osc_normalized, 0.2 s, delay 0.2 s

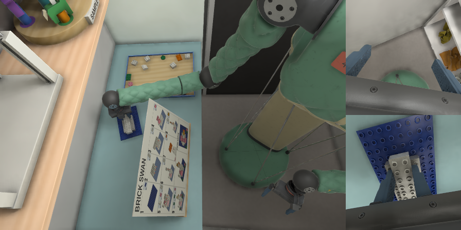R 483 -720 47, 1 1 -100, -81 58 0, 30. L 362 145 -12, 50 0 -86, 0 -100 0, 110. Base. Camera 595 -147 1049, -26 -33 -91, -62 77 -11

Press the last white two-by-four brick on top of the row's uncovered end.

[-0.001, 0.001, -0.004, 0.000, 0.000, 0.000, 0.98, -0.001, 0.002, 0.000, 0.000, 0.000, 0.000, -1.00, 0.000, 0.000, 0.000]
